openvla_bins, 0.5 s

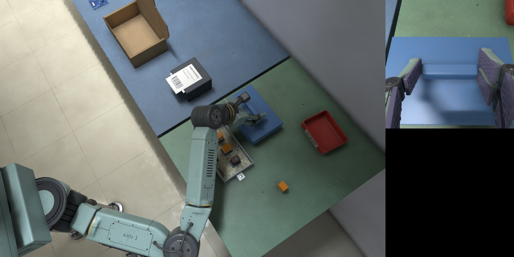R 205 -68 991, 67 -14 73, 53 77 -34, 69. Base. Camera 992, -8 -36 -93

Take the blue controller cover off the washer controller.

128 129 129 128 128 128 192 128 128 128
